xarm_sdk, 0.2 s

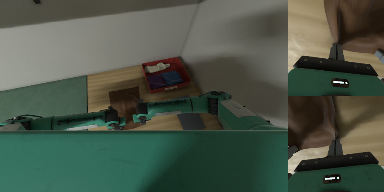R 361 16 31, 0 3 -100, 24 -97 -3, 3. L 324 167 31, 1 -2 -100, 24 -97 3, 2. Base. Head 0 60. Camera 121 1 816, 50 0 -87, 0 -100 0
right.set_servo_cartesian([360.7, 15.8, 31.5, -178.3, -0.3, 13.9])
right.set_gripper_position(20)
left.set_servo_cartesian([323.7, 166.8, 30.6, 178.6, -0.1, 14.1])
left.set_gripper_position(18)
base.move(0.0, 0.0, 0.0)
head.move(-0.1, 59.9)

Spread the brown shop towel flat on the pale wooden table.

right.set_servo_cartesian([359.6, 18.4, 24.7, -178.3, -0.3, 13.8])
right.set_gripper_position(28)
left.set_servo_cartesian([324.6, 163.4, 23.8, 178.5, -0.1, 14.1])
left.set_gripper_position(11)
base.move(0.1, -0.2, 0.0)
head.move(0.0, 60.0)
